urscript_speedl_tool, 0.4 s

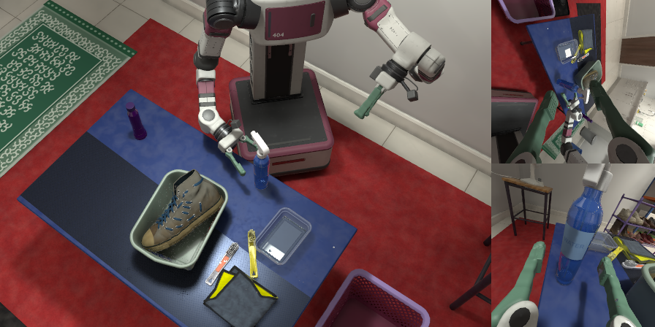R -5 1463 840, 70 21 -68, -70 0 -72, 89. L 305 1180 838, -55 70 -46, -38 -69 -61, 56. Camera 1570, -2 87 50, 100 2 0

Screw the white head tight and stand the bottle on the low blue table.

speedl(in_tool([0.030, -0.002, -0.136, 0.00, 0.00, 0.00]), a=5) # right
rq_move(0) # right
speedl(in_tool([0.000, 0.000, 0.000, 0.00, 0.00, 0.00]), a=5) # left
rq_move(113) # left
